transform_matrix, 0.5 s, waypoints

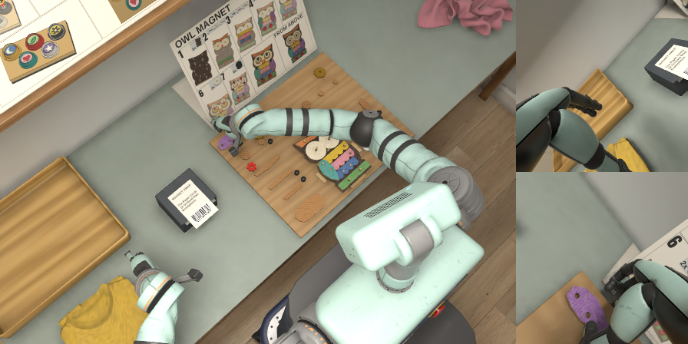R 614 -66 29, -9 -1 -100, 99 11 -9, 29, tips 13 10 91, 13 68 92, 6 37 62. L 401 334 230, -1 0 -100, -100 0 1, 81, tips 13 10 103, 18 -89 104, 3 -90 105. Base. Camera 76 344 1431, 27 -27 -93, -67 -74 2
right matrix: -0.109 0.990 -0.090 0.614 0.994 0.108 -0.012 -0.066 -0.002 -0.091 -0.996 0.029; gripper: 0.029; thumb: 0.013 0.010 0.091; index: 0.013 0.068 0.092; middle: 0.006 0.037 0.062
left matrix: 0.002 -1.000 -0.007 0.401 -1.000 -0.002 -0.003 0.334 0.003 0.007 -1.000 0.230; gripper: 0.081; thumb: 0.013 0.010 0.103; index: 0.018 -0.089 0.104; middle: 0.003 -0.090 0.105
base: 0.000 0.000 0.000

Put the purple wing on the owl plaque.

right matrix: -0.109 0.991 -0.084 0.613 0.994 0.108 -0.013 -0.065 -0.004 -0.085 -0.996 0.009; gripper: 0.030
left matrix: 0.002 -1.000 -0.007 0.401 -1.000 -0.002 -0.003 0.335 0.003 0.007 -1.000 0.230
